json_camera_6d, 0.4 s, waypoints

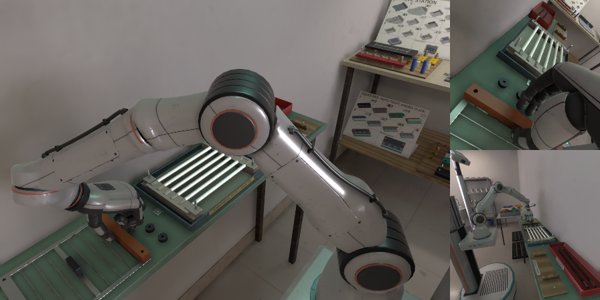R -271 203 885, 2 82 58, 66 -44 61, 33, tips 21 40 177, 34 94 178, 9 94 178, -14 57 94, -30 55 85. Base. Camera 1570, -2 -81 -58
{"arm": {"position": [-0.271, 0.203, 0.885], "rotation": [-0.751, -0.370, 0.547, 0.660, -0.445, 0.605], "gripper": 0.033, "thumb": [0.021, 0.040, 0.177], "index": [0.034, 0.094, 0.178], "middle": [0.009, 0.094, 0.178], "ring": [-0.014, 0.057, 0.094], "little": [-0.030, 0.055, 0.085]}, "base": [0.000, 0.000, 0.000]}

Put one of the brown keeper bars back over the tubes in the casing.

{"arm": {"position": [-0.271, 0.203, 0.885], "rotation": [-0.751, -0.370, 0.547, 0.660, -0.445, 0.606], "gripper": 0.017, "thumb": [0.021, 0.048, 0.177], "index": [0.034, 0.086, 0.178], "middle": [0.009, 0.085, 0.178], "ring": [-0.014, 0.058, 0.094], "little": [-0.030, 0.055, 0.085]}, "base": [0.000, 0.000, 0.000]}
